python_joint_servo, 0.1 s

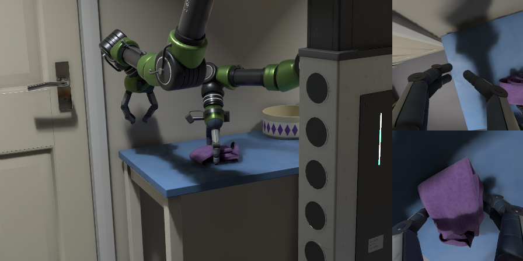R joints -26 13 73 33 -109 59, 440 13 16, 1 0 -100, 88 -48 1, 85, tips 0 -50 145, 12 51 146, -12 53 147. L joints 2 21 81 37 -110 66, 607 177 126, 19 -2 -98, -47 -88 -8, 20, tips 0 19 146, 12 -18 147, -12 -18 147. Torso joints 692. Camera -1026 970 528, 83 -51 -24, -53 -85 -3
right.servo_j([-0.446, 0.234, 1.280, 0.579, -1.904, 1.026])
right.gripper.move(0.085)
right.move_thumb(0.000, -0.050, 0.145)
right.move_index(0.012, 0.051, 0.146)
right.move_middle(-0.012, 0.053, 0.147)
left.servo_j([0.043, 0.372, 1.405, 0.652, -1.912, 1.149])
left.gripper.move(0.020)
left.move_thumb(0.000, 0.019, 0.146)
left.move_index(0.012, -0.018, 0.147)
left.move_middle(-0.012, -0.018, 0.147)
torso.move(0.692)

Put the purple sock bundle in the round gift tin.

right.servo_j([-0.444, 0.236, 1.272, 0.583, -1.904, 1.023])
right.gripper.move(0.071)
right.move_thumb(0.000, -0.043, 0.145)
right.move_index(0.012, 0.044, 0.146)
right.move_middle(-0.012, 0.045, 0.146)
left.move_middle(-0.012, -0.019, 0.147)
